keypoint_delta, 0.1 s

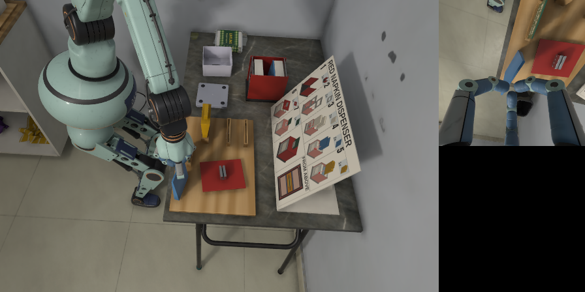R -83 762 458, 0 100 -1, 96 0 -27, 10, tips 0 -13 132, 11 6 132, -11 7 133. Base. Camera 901, 4 82 57, 100 -4 0

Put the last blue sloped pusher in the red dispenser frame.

R501502500495500501504500499t500497500i502501500m498501500 B500500500
